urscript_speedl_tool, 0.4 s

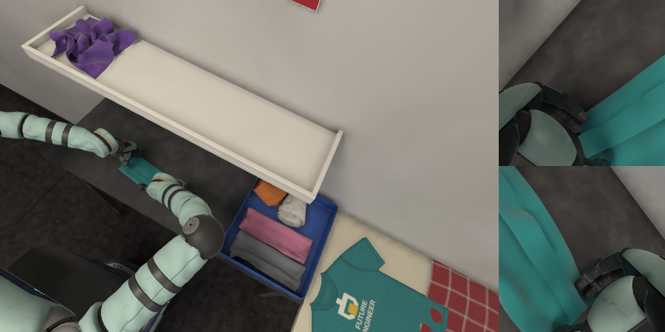R -161 950 341, -12 96 -26, 40 29 87, 43, tips 12 12 104, 18 67 105, 3 67 106. L -340 946 479, -9 97 -22, -39 -24 -89, 43, tips 13 -12 104, 18 -67 105, 3 -67 105. Base. Camera 1776, 10 89 45, 99 -12 0

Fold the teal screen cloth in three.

speedl(in_tool([0.000, -0.003, 0.018, -0.58, 0.00, 0.00]), a=5) # right
rq_move(120) # right
set_thumb([0.000, 0.000, 0.000]) # right
set_index([0.000, 0.000, 0.000]) # right
set_middle([0.000, 0.000, 0.000]) # right
speedl(in_tool([0.000, 0.000, 0.000, 0.00, 0.00, 0.00]), a=5) # left
rq_move(121) # left
set_thumb([0.000, 0.000, 0.000]) # left
set_index([0.000, 0.000, 0.000]) # left
set_middle([0.000, 0.000, 0.000]) # left
set_base([0.000, 0.000, 0.000])
